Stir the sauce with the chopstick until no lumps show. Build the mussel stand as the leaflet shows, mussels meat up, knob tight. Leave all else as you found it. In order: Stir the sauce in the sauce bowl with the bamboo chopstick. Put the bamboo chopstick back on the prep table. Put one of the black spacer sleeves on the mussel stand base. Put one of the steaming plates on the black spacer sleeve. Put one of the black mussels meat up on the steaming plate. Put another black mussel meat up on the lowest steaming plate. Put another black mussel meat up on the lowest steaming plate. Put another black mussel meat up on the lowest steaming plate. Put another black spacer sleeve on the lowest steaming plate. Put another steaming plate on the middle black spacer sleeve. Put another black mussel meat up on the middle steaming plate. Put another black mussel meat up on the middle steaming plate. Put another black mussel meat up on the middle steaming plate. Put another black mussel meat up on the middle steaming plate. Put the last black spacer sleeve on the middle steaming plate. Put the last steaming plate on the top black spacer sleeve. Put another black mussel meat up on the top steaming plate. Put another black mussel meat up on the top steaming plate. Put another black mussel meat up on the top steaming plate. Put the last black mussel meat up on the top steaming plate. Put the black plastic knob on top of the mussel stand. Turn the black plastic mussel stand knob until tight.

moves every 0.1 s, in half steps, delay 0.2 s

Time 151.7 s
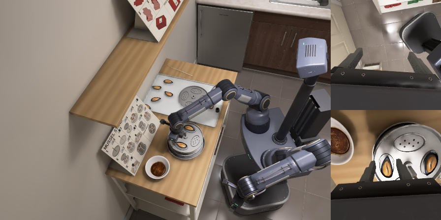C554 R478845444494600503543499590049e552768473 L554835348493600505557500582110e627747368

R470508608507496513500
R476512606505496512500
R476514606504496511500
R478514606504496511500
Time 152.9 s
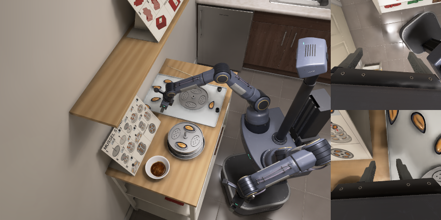C554 R459853512469594512535500594049e550767502 L554835348493600505557500582110e627747368

R478512603503496513500
R478512603504496511503
R478512603504496511500
R478514606504498513500
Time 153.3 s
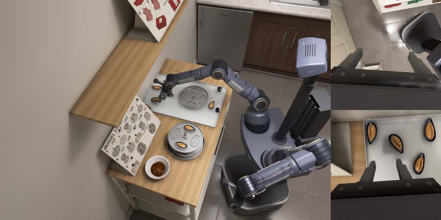C554 R453856536460591513532500595049e548771513 L554835349493600505557500582110e627747368

R478512603504496513500
R478514601504496513504
R480518593504496511500
R483518583504498511500
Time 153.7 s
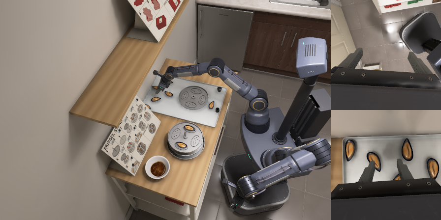C554 R447860561451586515529500596053e545781528 L554835349493600505557500582110e627747368

R489518557503498508500
R496514530
R499508511501500503500
hold
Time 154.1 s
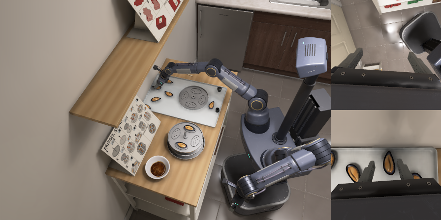C554 R445864574447583515527500596053e544789535 L554835349493600505557500582110e627747368

hold
hold
hold
hold
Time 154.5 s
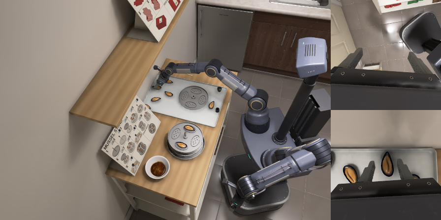C554 R444864575446583515527500596053e544790536 L554835349493600505557500582110e627747368

R501496498
R502496496
hold
hold
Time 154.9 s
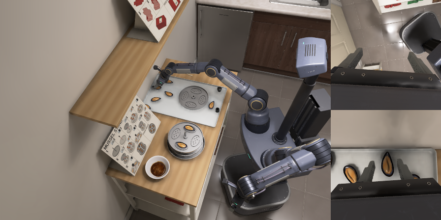C554 R444864574446583515527500596053e544790535 L554835349493600505557500582110e627747368

hold
R504506500500498500500
R504518500
R504530500500498500500
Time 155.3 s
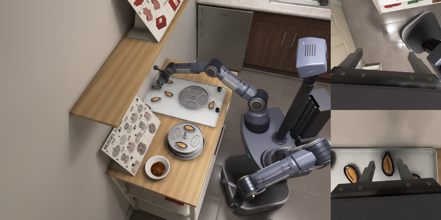C554 R444865574446583515527500596053e544790536 L554835349493600505557500582110e627747368

R504536502
R504532502
R504522500
R503510499
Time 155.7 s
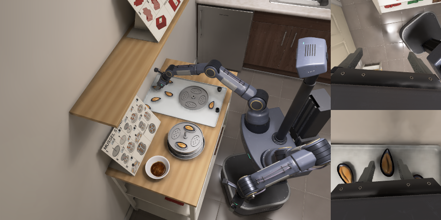C554 R445872575446583514526500597053e543794537 L553835349493600505557500582110e627747368

hold
hold
R503496499500500500480
hold
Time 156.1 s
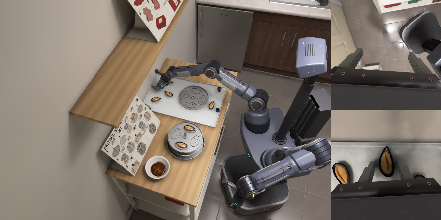C554 R445874575446583514526500597053e543794537 L554835349493600505557500582110e627747368

hold
hold
hold
hold
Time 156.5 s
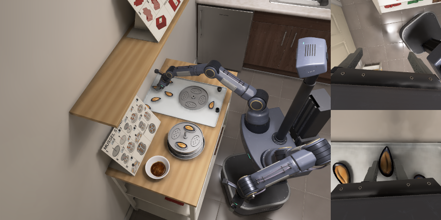C554 R445874575446583514526500597036e543794537 L554835349493600505557500582110e627747368

R503496499500500500497
R503492499500500500497
R501484498500500500497
R501472498500500500497
